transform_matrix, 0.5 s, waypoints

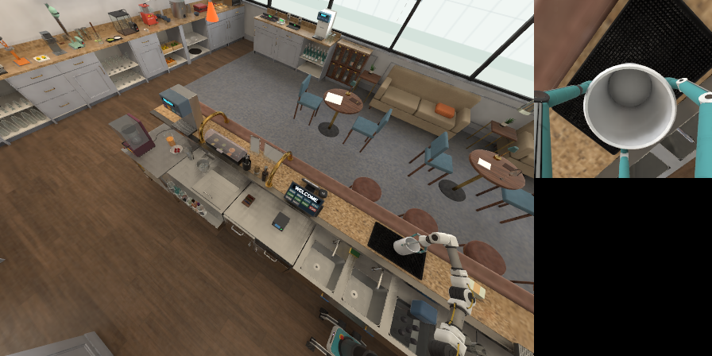R 159 -900 168, 1 -8 -100, -19 98 -8, 118, tips 0 -57 199, 62 40 199, -55 35 200. Base. Camera 1093 182 1662, 24 -48 -84, -81 -57 9
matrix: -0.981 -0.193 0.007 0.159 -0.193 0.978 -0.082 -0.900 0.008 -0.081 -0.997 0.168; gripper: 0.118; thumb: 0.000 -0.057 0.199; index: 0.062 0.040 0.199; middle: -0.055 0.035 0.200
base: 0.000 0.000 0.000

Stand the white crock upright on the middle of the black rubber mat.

matrix: -0.981 -0.192 0.007 0.157 -0.192 0.979 -0.073 -0.902 0.007 -0.073 -0.997 0.133; gripper: 0.104; thumb: 0.001 -0.051 0.199; index: 0.048 0.034 0.200; middle: -0.043 0.031 0.200
